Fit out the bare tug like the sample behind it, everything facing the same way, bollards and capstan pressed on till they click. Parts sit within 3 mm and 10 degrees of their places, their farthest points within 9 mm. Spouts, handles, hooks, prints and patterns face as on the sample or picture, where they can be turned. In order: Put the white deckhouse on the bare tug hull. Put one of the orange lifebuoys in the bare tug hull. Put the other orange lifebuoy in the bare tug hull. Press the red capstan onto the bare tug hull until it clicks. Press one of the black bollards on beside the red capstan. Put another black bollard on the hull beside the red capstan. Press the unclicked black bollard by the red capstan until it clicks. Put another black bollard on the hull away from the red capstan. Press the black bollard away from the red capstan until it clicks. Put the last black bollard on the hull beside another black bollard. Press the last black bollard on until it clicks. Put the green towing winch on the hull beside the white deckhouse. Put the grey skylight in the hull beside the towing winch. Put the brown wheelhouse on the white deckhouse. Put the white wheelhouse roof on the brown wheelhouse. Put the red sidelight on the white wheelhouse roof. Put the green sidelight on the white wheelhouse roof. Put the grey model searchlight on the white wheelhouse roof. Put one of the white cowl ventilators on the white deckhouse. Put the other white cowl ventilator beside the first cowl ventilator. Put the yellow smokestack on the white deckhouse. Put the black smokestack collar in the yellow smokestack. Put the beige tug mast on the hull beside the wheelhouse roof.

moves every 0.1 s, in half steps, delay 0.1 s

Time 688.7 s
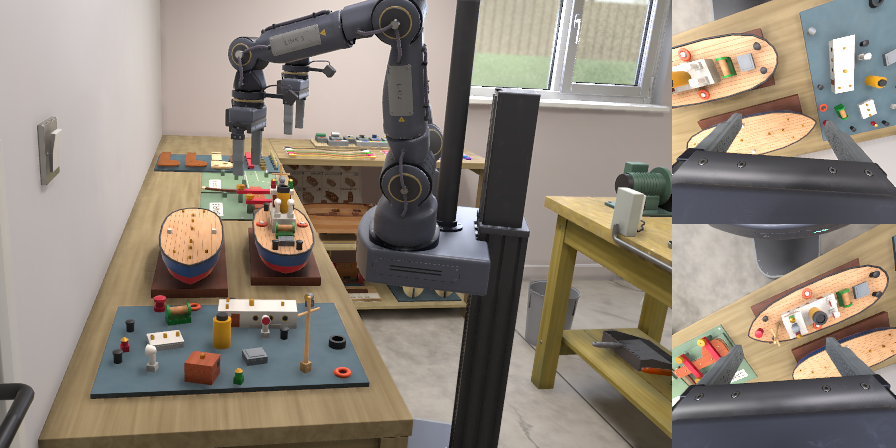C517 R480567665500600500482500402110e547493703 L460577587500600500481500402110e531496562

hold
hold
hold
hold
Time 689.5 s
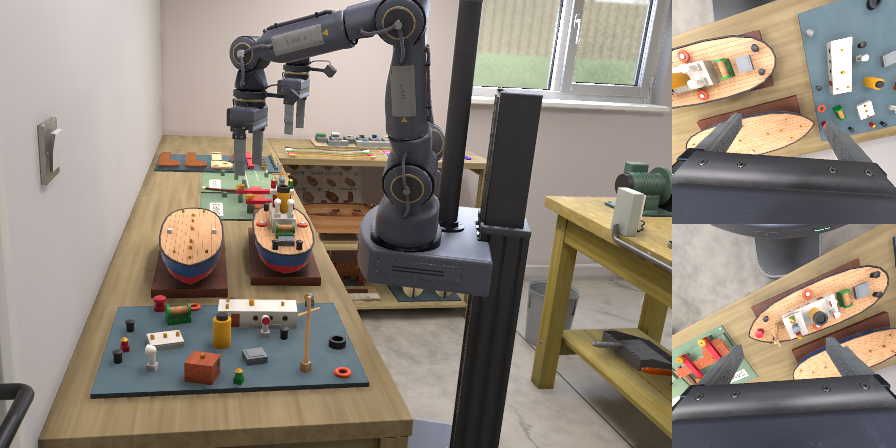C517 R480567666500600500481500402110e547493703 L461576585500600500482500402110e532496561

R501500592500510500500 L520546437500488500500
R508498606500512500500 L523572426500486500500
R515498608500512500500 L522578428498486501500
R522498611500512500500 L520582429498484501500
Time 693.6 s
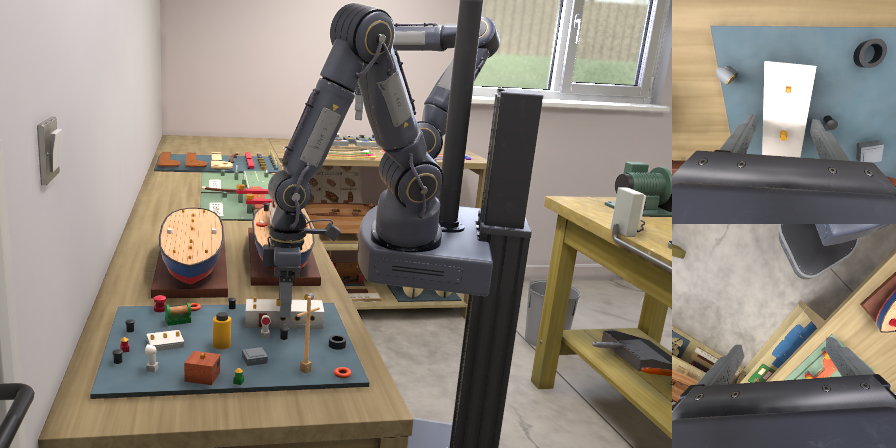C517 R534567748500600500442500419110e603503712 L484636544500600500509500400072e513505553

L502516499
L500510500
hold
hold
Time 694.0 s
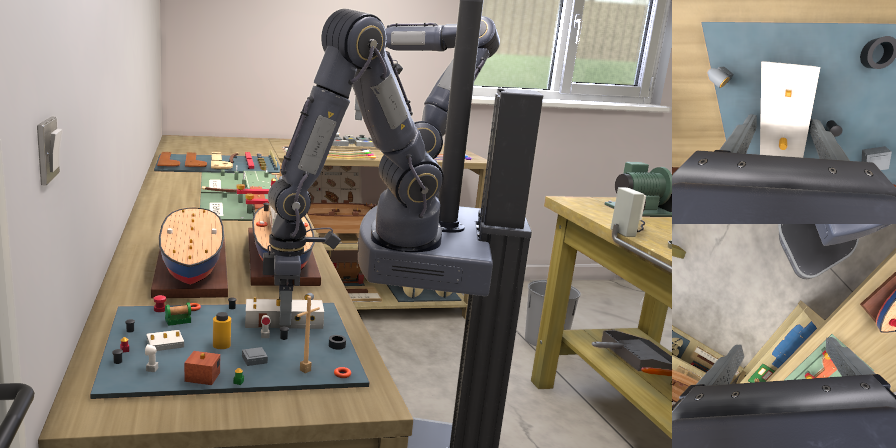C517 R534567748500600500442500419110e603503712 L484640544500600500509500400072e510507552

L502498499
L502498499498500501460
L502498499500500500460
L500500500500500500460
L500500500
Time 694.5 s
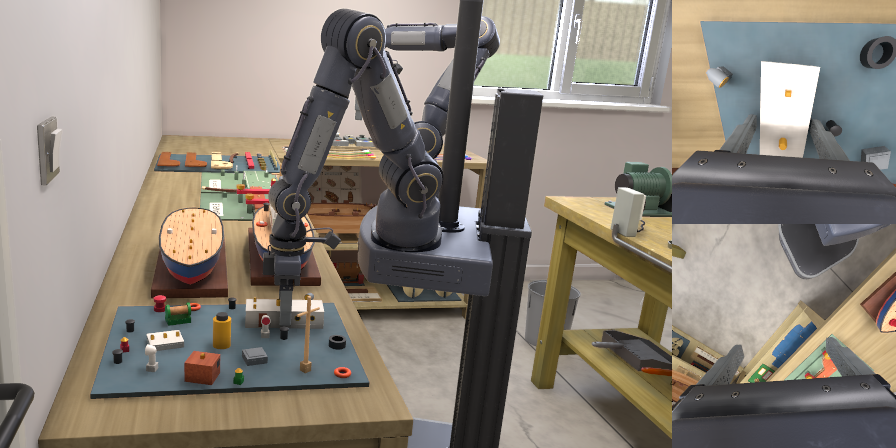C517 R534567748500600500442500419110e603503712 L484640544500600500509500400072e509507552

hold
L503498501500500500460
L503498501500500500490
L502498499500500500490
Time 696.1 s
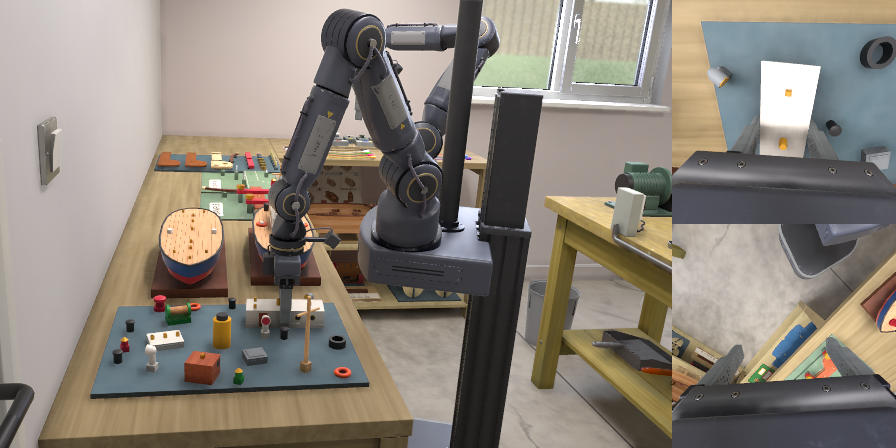C517 R534567748500600500442500419110e603503712 L484639544500600500509500400055e510507552

L503496501
L501480502
L499458503
L491432511501504502500
L482412522501508502500
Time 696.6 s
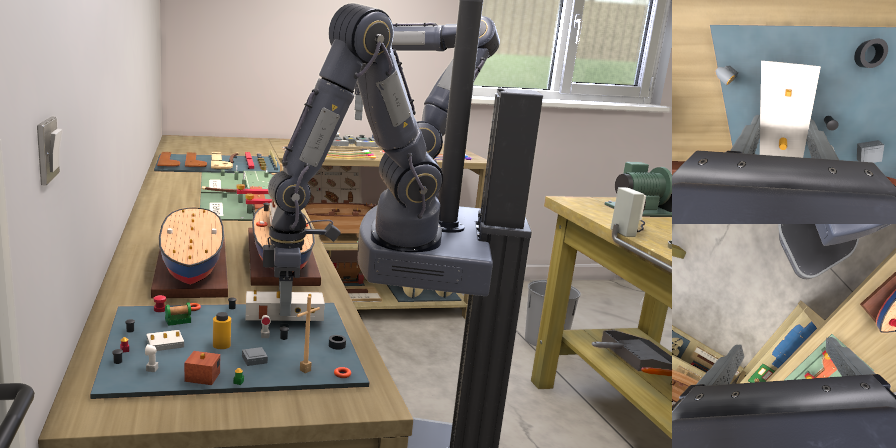C517 R534567748500600500442500419110e603503712 L483632545500600500508500400055e516503554

L467410542500518500500
L455422556500526500500
L447442565500534500500
L447458565500538500500
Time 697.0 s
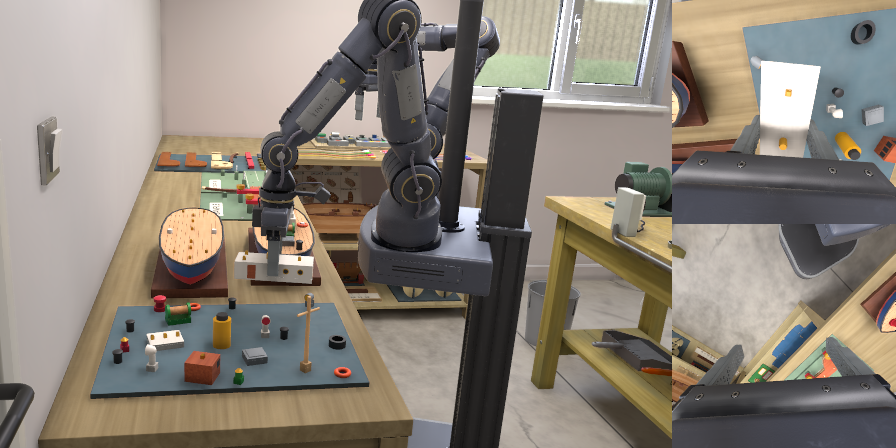C517 R534567748500600500442500419110e603503712 L475616555500600500491500400055e526498559

L448472562500538500500
L450480562500538500500
L453486558500538500500
L455488556500538500500
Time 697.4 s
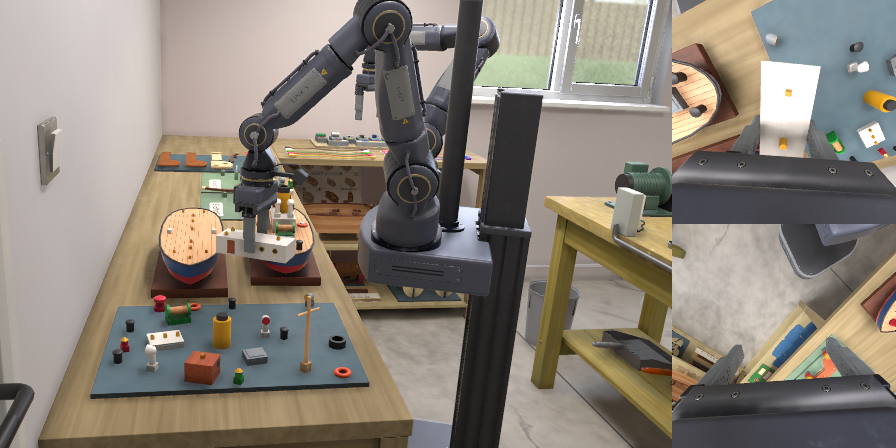C517 R534567748500600500442500419110e603503712 L466612567500600500468500405055e522498560

L454490554502540499500
L456492553502538499500
L456494553501538502500
L458494553501538502500
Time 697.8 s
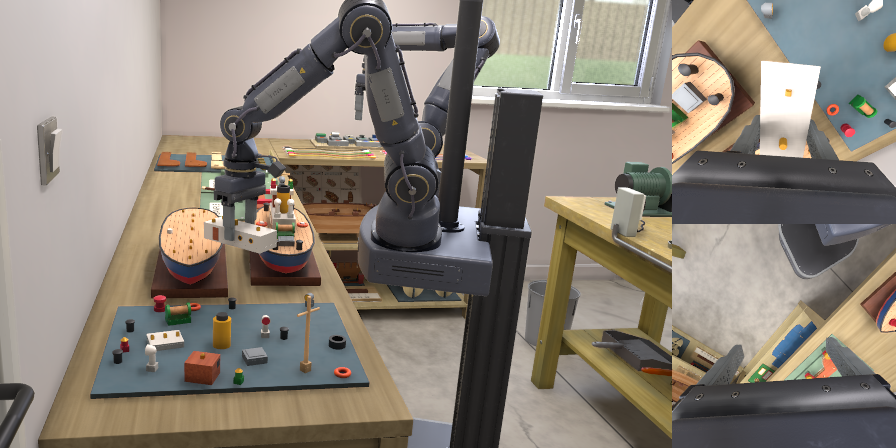C517 R534567748500600500442500419110e603503712 L456610579500600500441500419055e513501563

L456494553500540500500
L458494553500538500500
L456496553501538502500
L456496555501538502500
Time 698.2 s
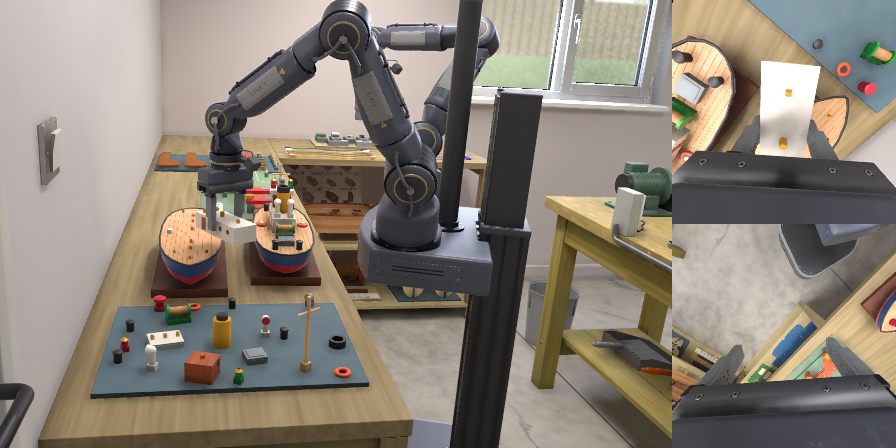C517 R534567748500600500442500419110e603503712 L447610589500600500423500436055e506503566

L453498557500538500500
L451498559500538500500
L450500562500538500500
L449502564501538502500
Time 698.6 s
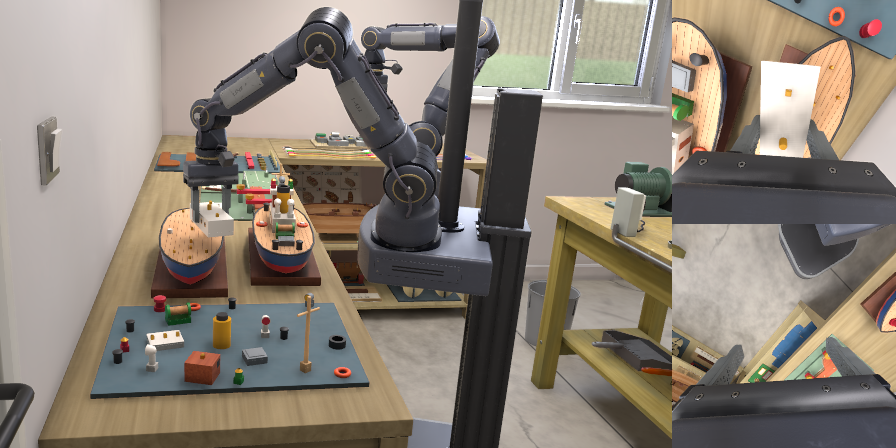C517 R534567749500600500442500419110e603503712 L437610601501600500409500460055e497508570

L449508564501534502500
L455512556501528502500
L466518540500518500500
L482520522
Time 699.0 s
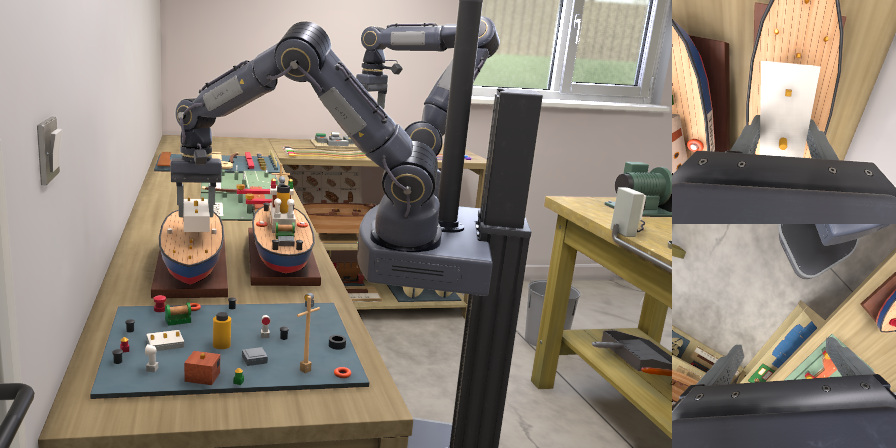C517 R534567749500600500442500419110e603503712 L427612614500600500402500482055e487515577

L493514511
L499504503501500502500
hold
hold
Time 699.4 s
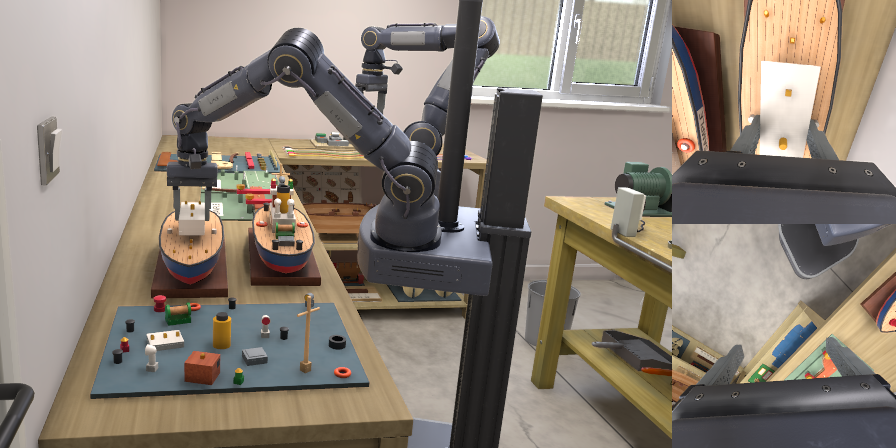C517 R534567749500600500442500419110e603503712 L426615616500600500401500483055e484518579

hold
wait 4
L501506496
L501514496
L501516496
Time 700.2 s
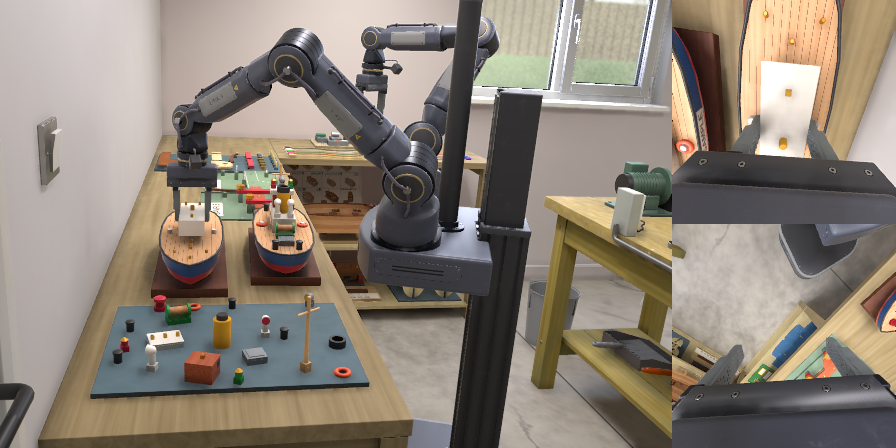C517 R534567749500600500442500419110e603503712 L425617616500600500401500483055e483519579

L499512498
L502510499
L502510499
L502510499
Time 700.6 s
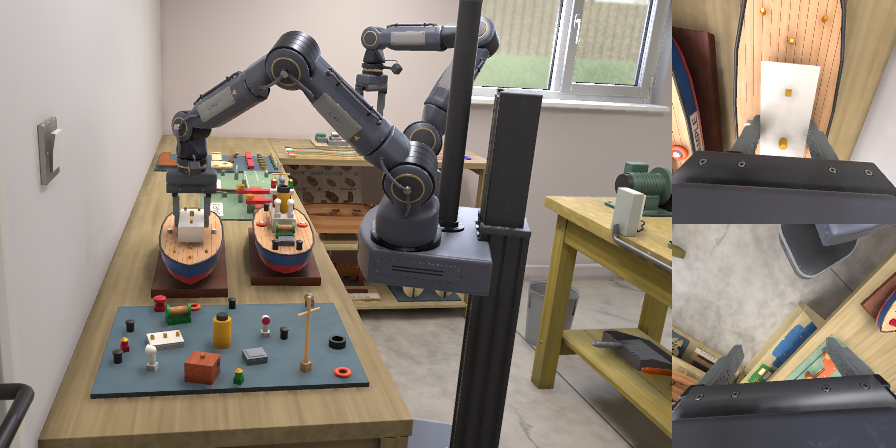C517 R534567749500600500442500419110e603503712 L425619616500600500401500483055e482520580

L501510497
L501514497
L501516497
L501516497500500500500
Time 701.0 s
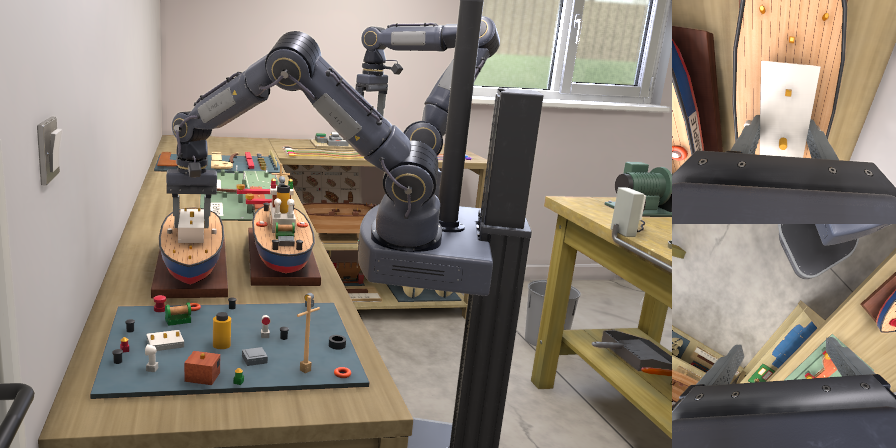C517 R534567749500600500442500419110e603503712 L425619616500600500401500483055e482520580

hold
hold
L503508497
L503500497
L503494497
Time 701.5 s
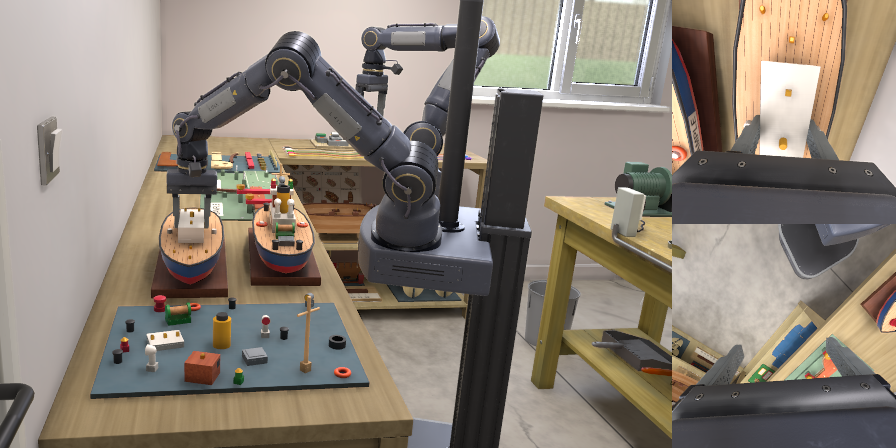C517 R534567749500600500442500419110e603503712 L425619616499600500401499483055e482520580

L501490497
L502488499
hold
hold
L502490499
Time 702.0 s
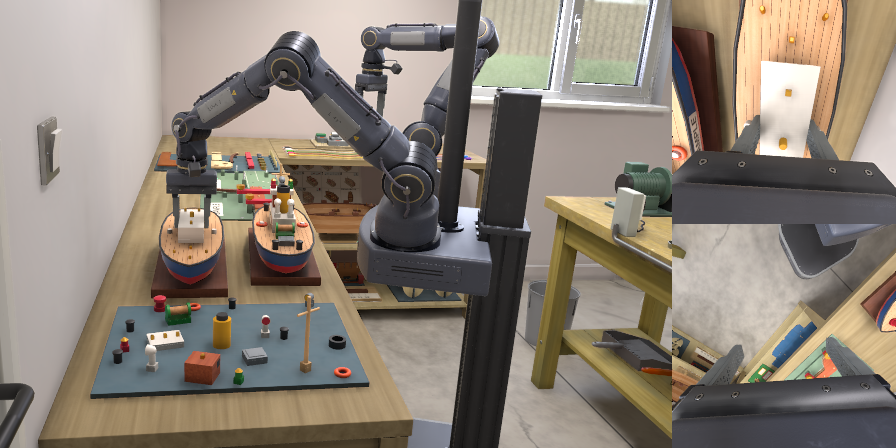C517 R534567749500600500442500419110e603504712 L425619616500600500401500483055e482520580

L502490499501500502500
L502488499
L502486499
L502488499
L502492499
L502496499
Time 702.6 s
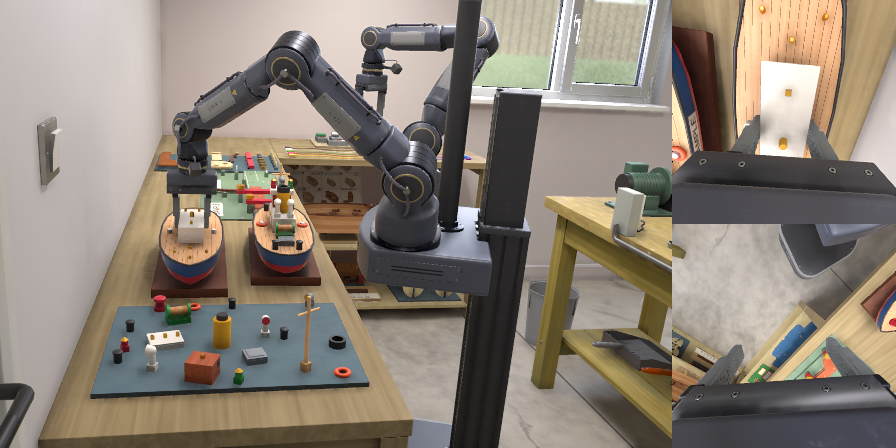C517 R534567749500600500442500419110e603503712 L425619616499600500401499483055e482519580

L502502499
L502504499
L502506499
L502508499
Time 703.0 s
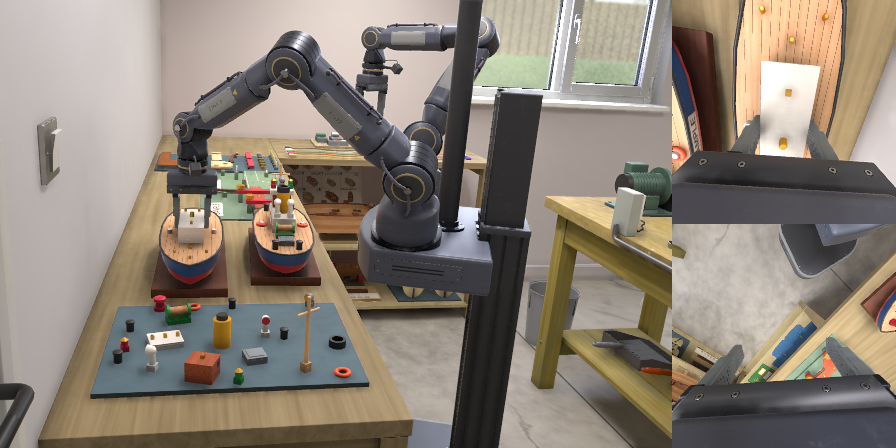C517 R534567749500600500442500419110e603503712 L425619616499600500401499483055e482520580

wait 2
L504500499
L504492499
L502486499
L502482499
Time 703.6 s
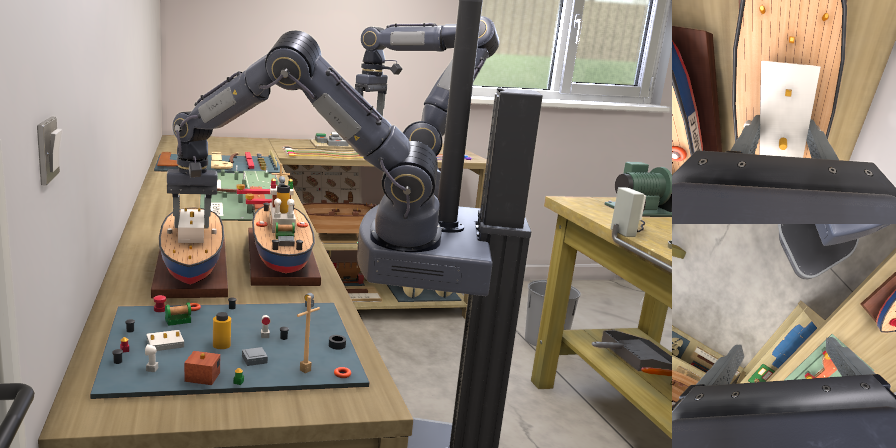C517 R533567749500600500442500419110e603503712 L425619616499600500401499483055e482520580

L502480499
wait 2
R504500499 L502482499
hold
L502480499
L502478499
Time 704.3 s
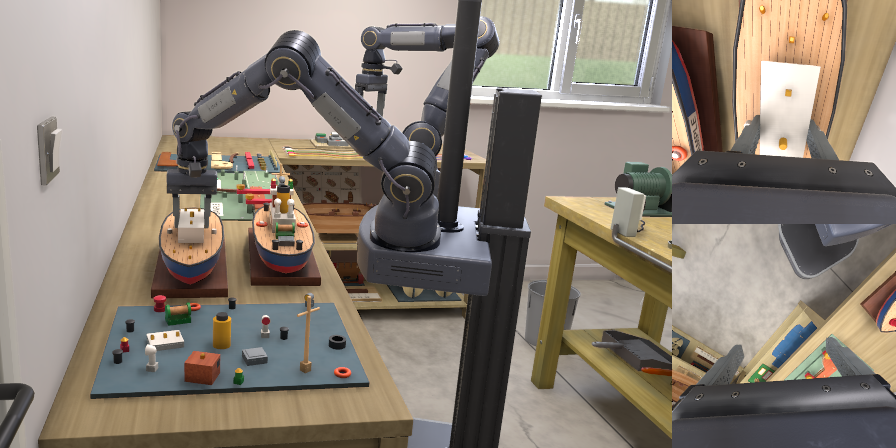C517 R534567749500600500442500419110e603504712 L425619616499600500401499483055e483519579

L502480499
L502484499
L502490499
L502494499
L502498499
L502500499
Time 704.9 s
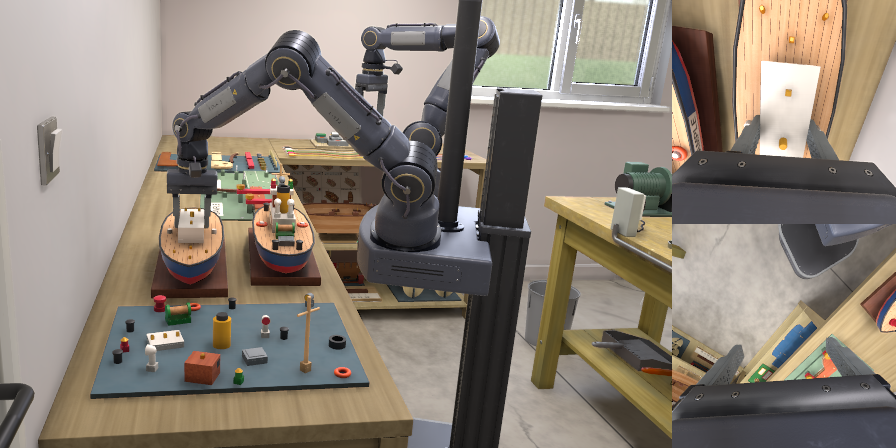C517 R534567748500600500442500419110e603503712 L425619616499600500401499483055e482519579

hold
hold
L502508499
L501514497
L501520497
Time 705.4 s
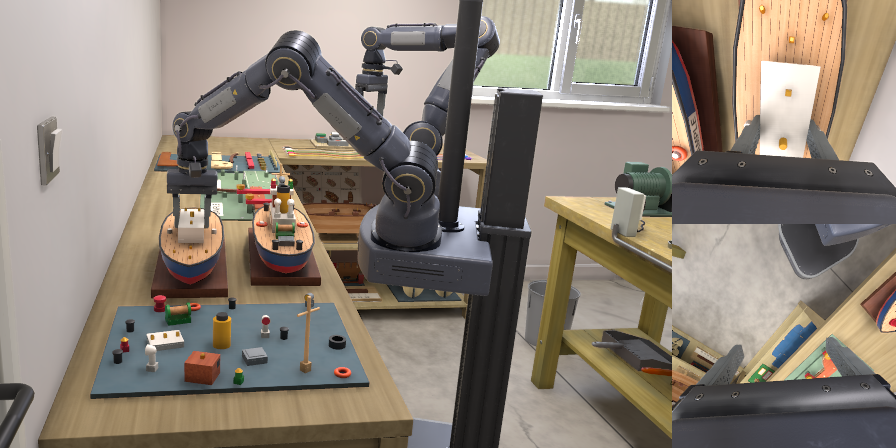C517 R534567748500600500442500419110e603503712 L425619616499600500401499483055e482520580

L501528497499500498500
L503532497
L503532497
L503528497
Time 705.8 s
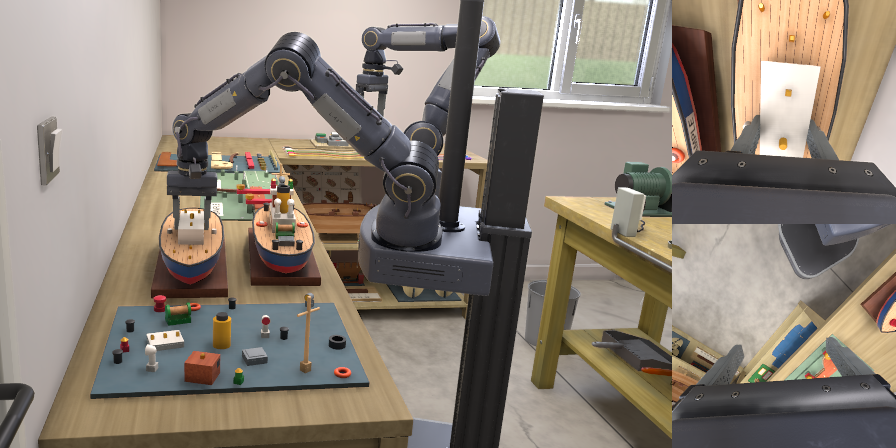C517 R534567749500600500442499419110e603503712 L425621616499600501401499483056e481521580

hold
L503530497
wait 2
L503514497
L503502497498500501512
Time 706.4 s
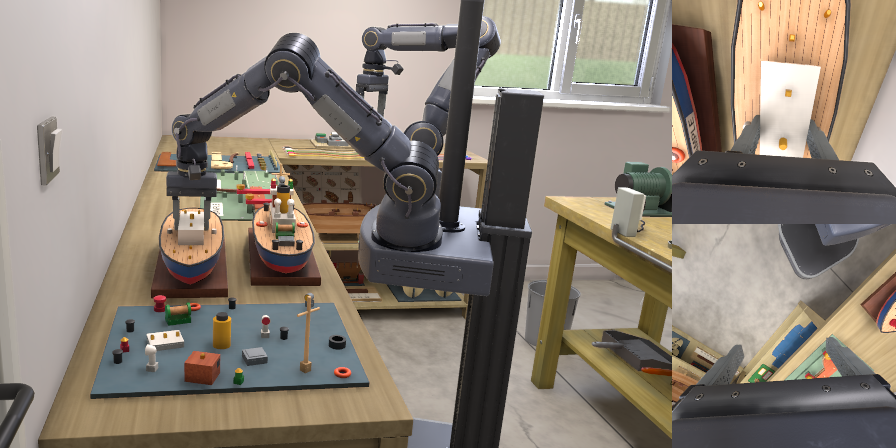C517 R534567749500600500442499419110e603503712 L425621616500600501401500483055e481521580

L503498497
hold
hold
L501496497
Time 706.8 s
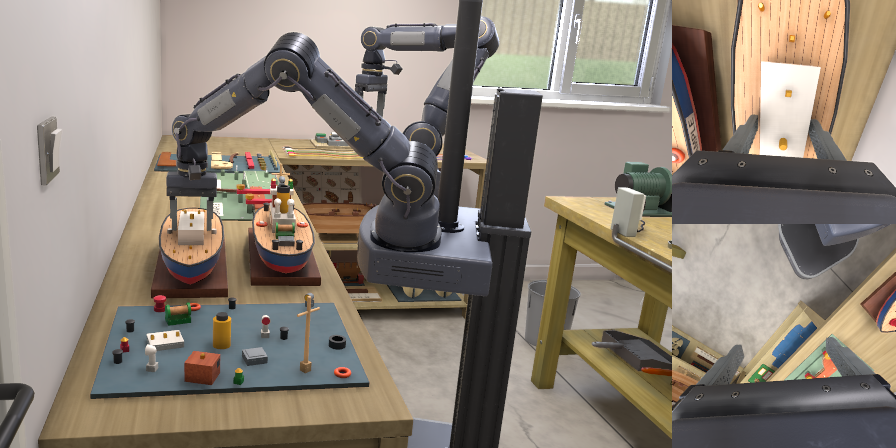C517 R534567749500600500442500419110e603503712 L425621616499600500401499483067e482520580

L501486497
L502474499
L502456499
L502444493500498500500
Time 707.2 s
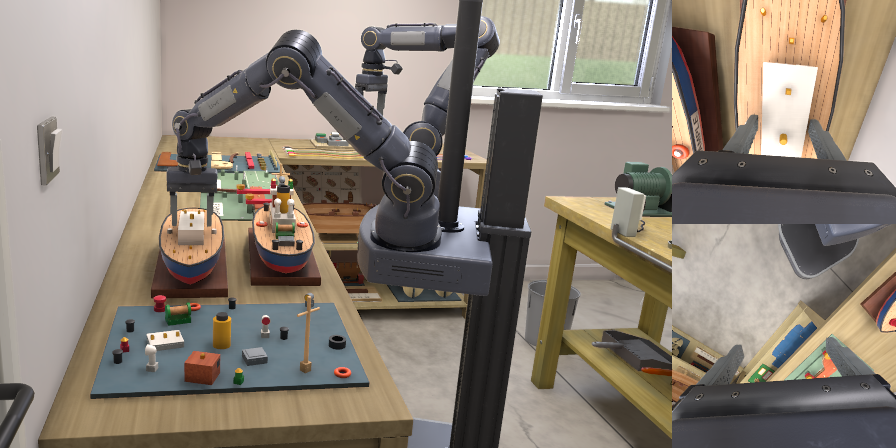C517 R534567749500600500442500419110e603503712 L425616616499600500401499483067e483518579

L508440466500490500500
L516450436500480500478
L520470416500470500500
L520488416500464500500
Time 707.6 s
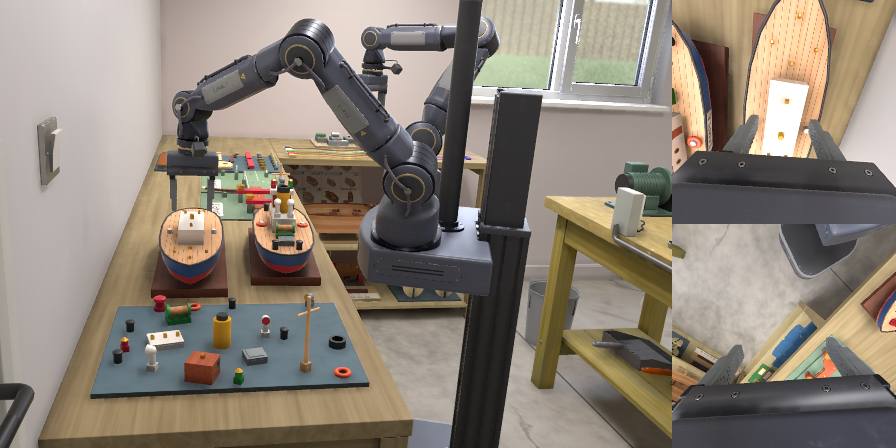C517 R534567749500600500442500419110e603503712 L427606607499600500403499474067e489514576

L519500421502462499500
L517506428502462499500
L517508428500462500500
L518508430500462500500
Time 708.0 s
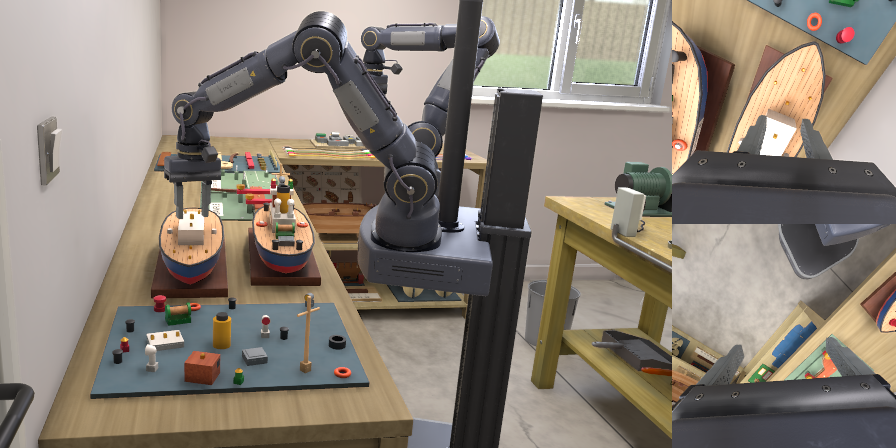C517 R534567748500600500442500419110e603503712 L430607591499600500414500449045e495510569

L518510430500462500500
L516514430500464500500
L516518430499464498500
L517520428499462498500
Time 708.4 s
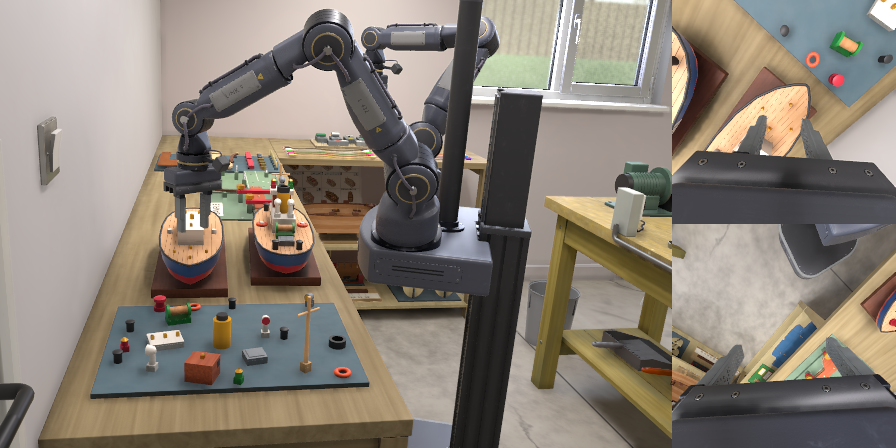C517 R534567748500600500442500419110e603503712 L434610575500600500433500426045e499509564

L519528421500462500500
L519540421500464500500
L519562427500470500500
L514580443500478500500
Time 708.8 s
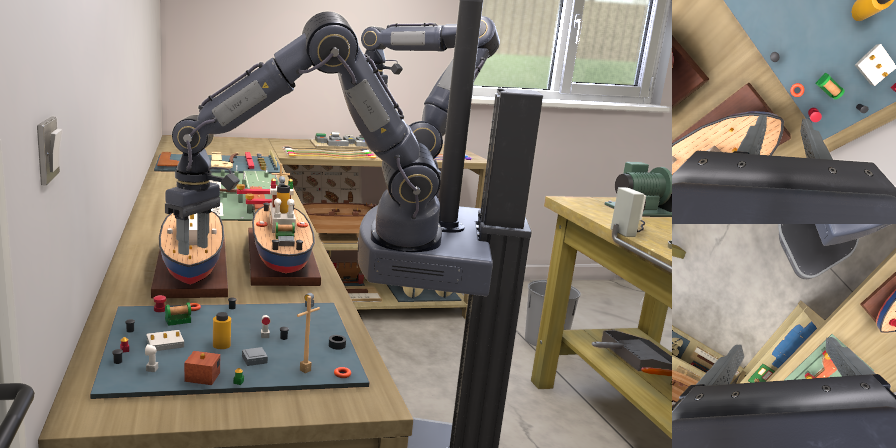C517 R534567748500600500442500419110e603503712 L436616561500600500452500412045e499510560

L511586461
L506578479
L504560492
L503542497
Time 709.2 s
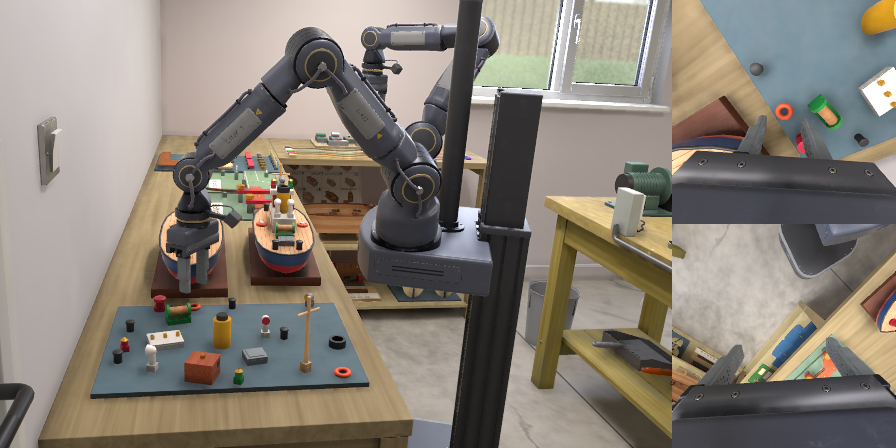C517 R534567748500600500442500419110e603503712 L438633554500600500458500409045e493517557

L502520499
hold
L501498502500498500500
hold
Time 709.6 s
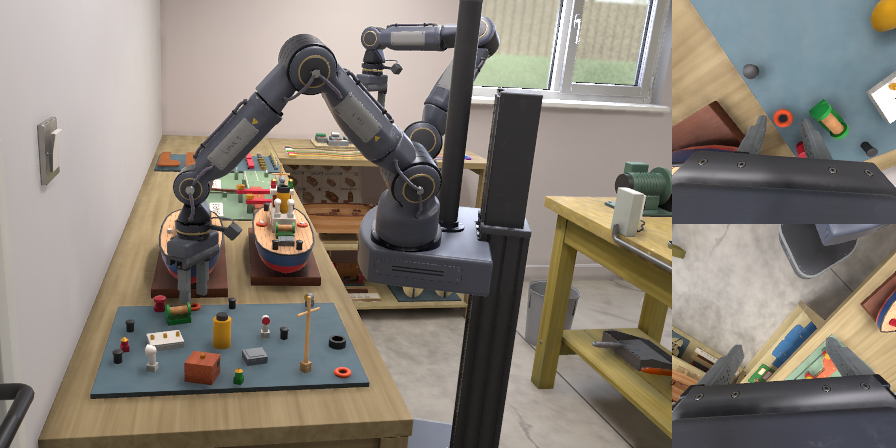C517 R534567748500600500442500419110e603503712 L438637554500600500458500409045e490520557

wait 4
L503498501
hold
hold
hold
L502512499
L502524499
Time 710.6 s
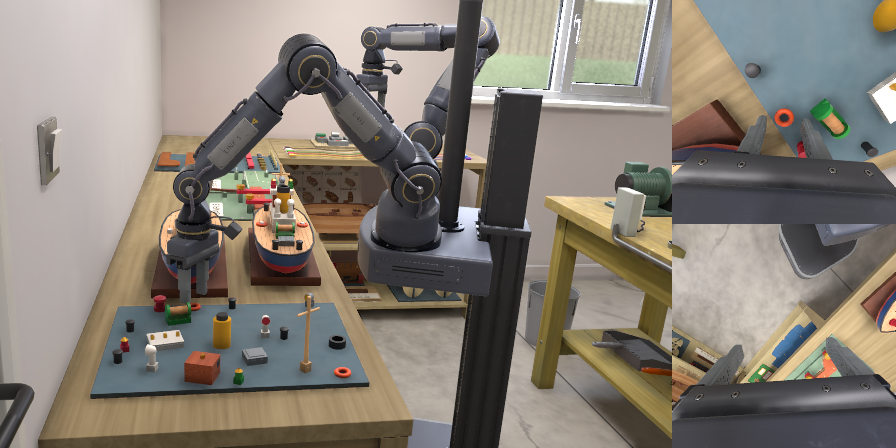C517 R534567748500600500442500419110e603503712 L438637554500600500459500409045e490520557

L502526499
L500518500
L502510499
L502506499
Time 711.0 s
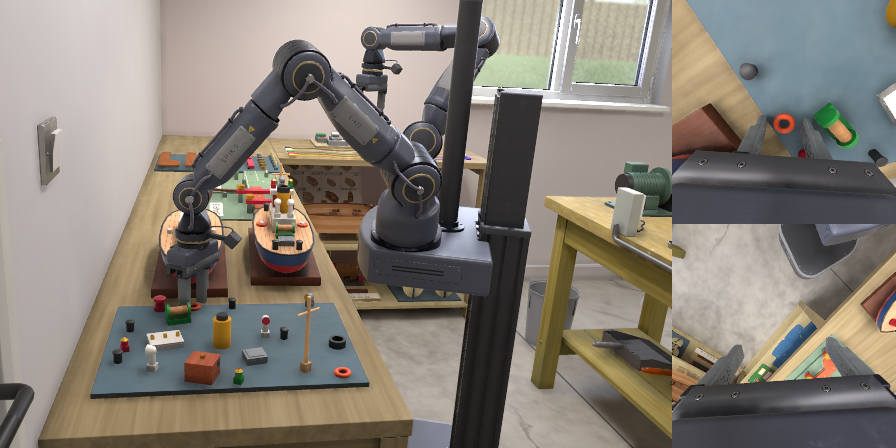C517 R534567748500600500442500419110e603503712 L438642554500600500459500409045e487523557

hold
hold
L502498499499500503460
L502498499499500503460
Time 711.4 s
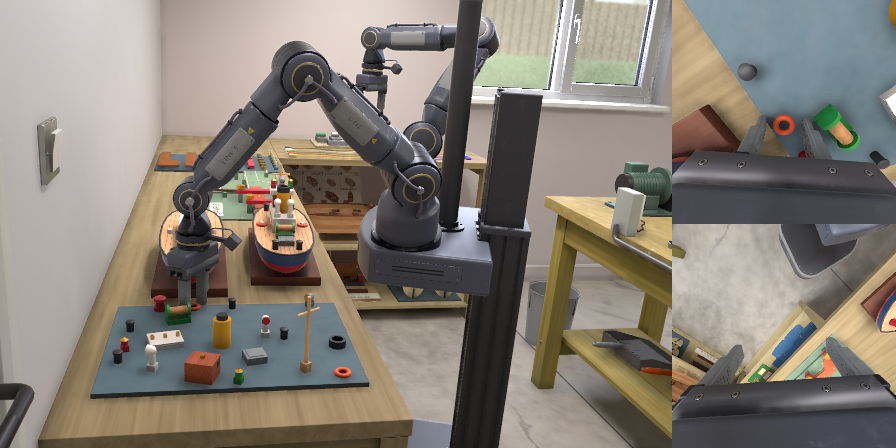C517 R534567748500600500442500419110e603503712 L438643554500600500459500409045e487523557

L502498499500500500460
hold
hold
hold
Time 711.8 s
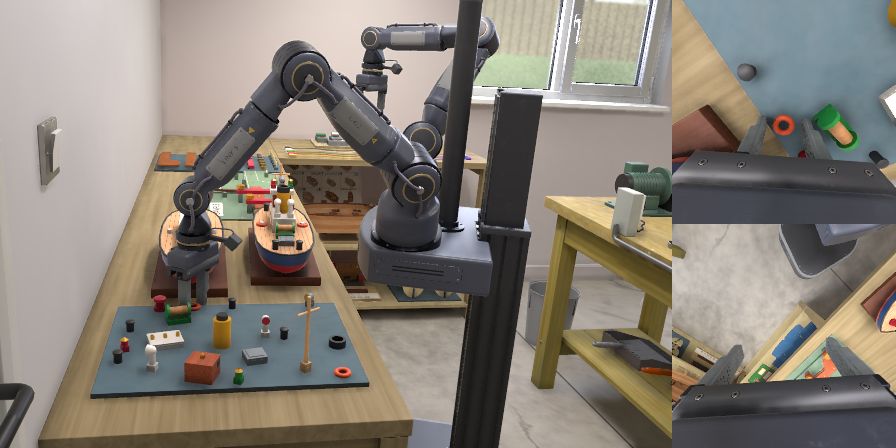C517 R534567748500600500442500419110e603503712 L438643554500600500459500409043e487523557

L503498501500500500464
hold
hold
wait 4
L500482500
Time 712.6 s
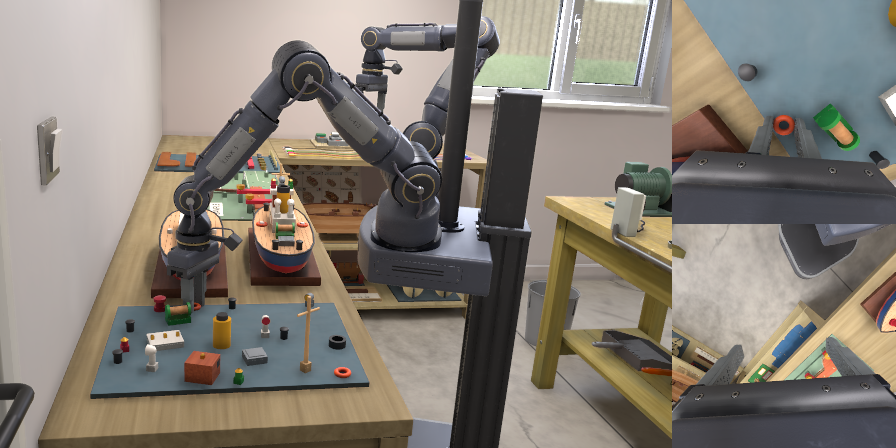C517 R534567748500600500442500419110e603503712 L438643554500600500459500409028e487523557

L500460500e522480495
L503432503
L507412508
L509400522500498500500
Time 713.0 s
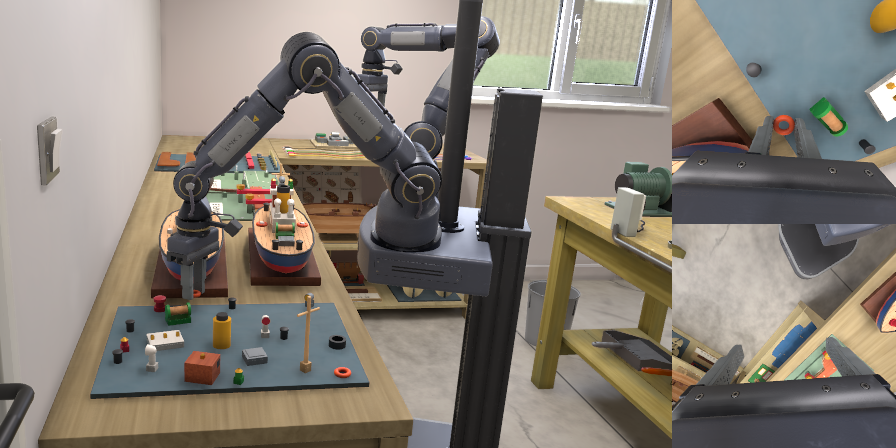C517 R534567748500600500442500419110e603503712 L438634555500600500459500409028e491519556

L513400536500494500500
L517416555500488500500
L521432575500482500500
L520454592500478500500
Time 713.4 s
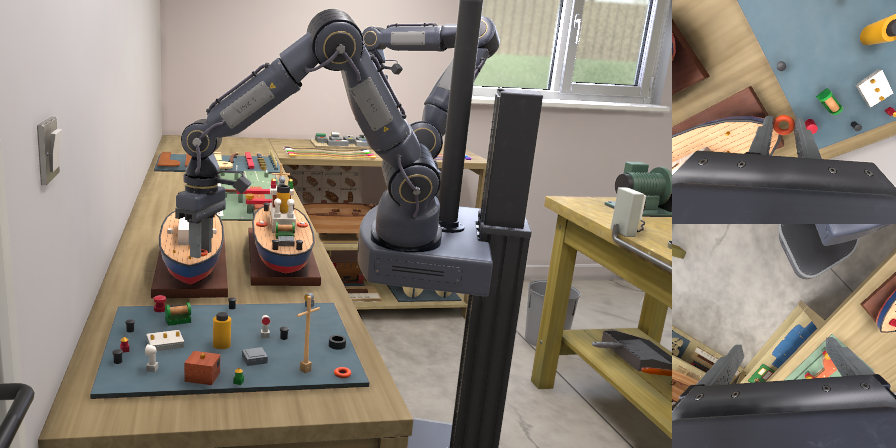C517 R534567748500600500442500419110e603503712 L441613566499600500466499406028e503506562

L517470602502474499500
L511482603502470499500
L507486609502468499500
L500494607500468500500
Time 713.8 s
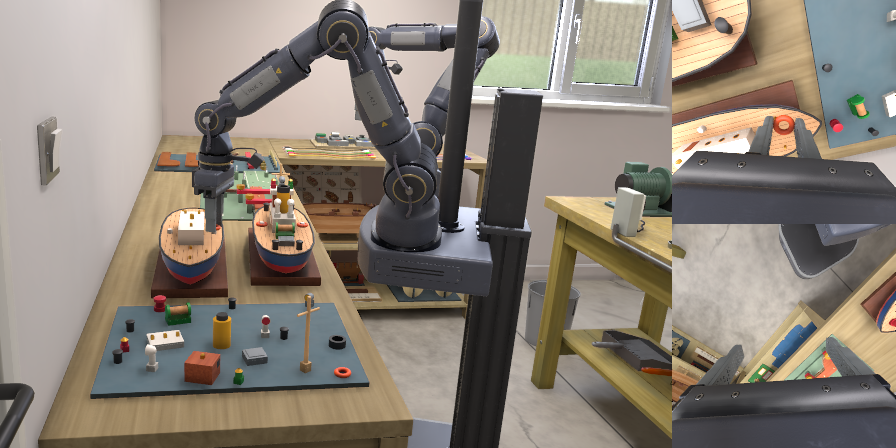C517 R534567748500600500442500419110e603503712 L444609584499600500483500401028e505504567

L493498607500468500500
L485500607500470500500
L480502605502472499500
L478508593502476499500
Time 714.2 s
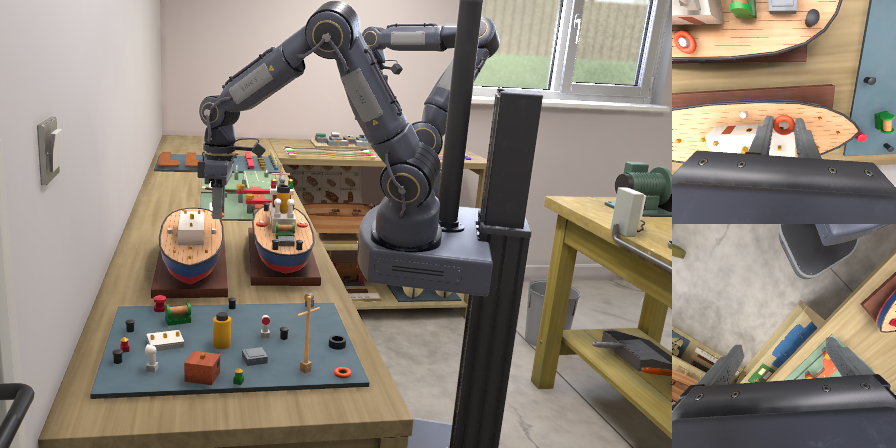C517 R534567749500600500442500419110e603503712 L442609607500600499505499400028e500504578

L479514574501482502500
L486520548501490502500
L491522530
L497514509
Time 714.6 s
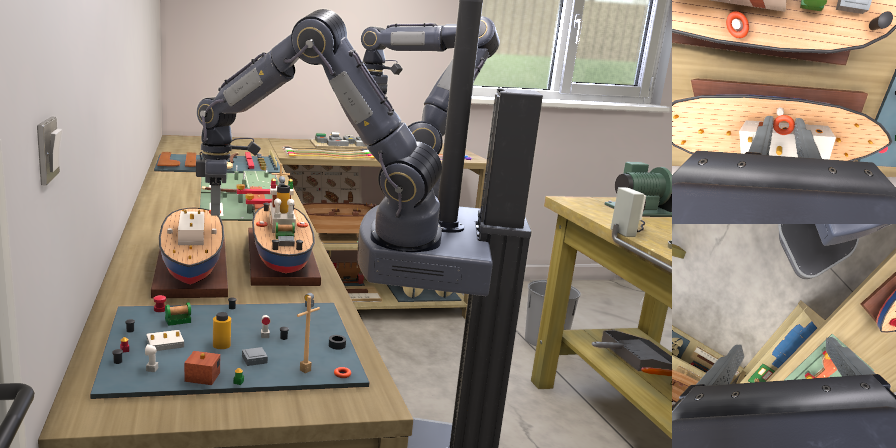C517 R534567749500600500442500419110e603503712 L438613621500600499516499401028e493509589

L501504502
hold
hold
L501498497500498500500
hold
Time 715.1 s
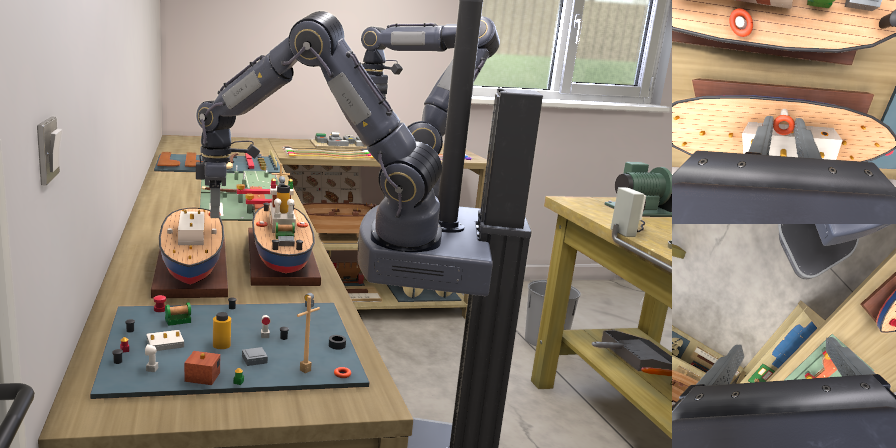C517 R534567749500600500442500419110e603503712 L438613622500600500516500401028e493509590

L501514497
L501540497
L501550497
L501538497
